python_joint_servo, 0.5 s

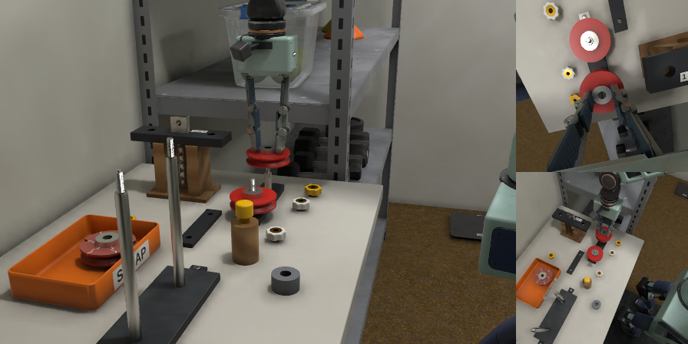R joints 32 27 38 105 -20 55 -88, 497 -12 113, 0 1 -100, 98 22 0, 32. Torso joints 336. Base. Camera 22 854 405, 47 -82 -34, -87 -49 -1
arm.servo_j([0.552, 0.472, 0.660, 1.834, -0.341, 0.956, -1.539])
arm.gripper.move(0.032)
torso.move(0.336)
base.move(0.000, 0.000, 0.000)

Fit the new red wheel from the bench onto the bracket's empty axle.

arm.servo_j([0.542, 0.491, 0.648, 1.844, -0.356, 0.928, -1.528])
arm.gripper.move(0.022)
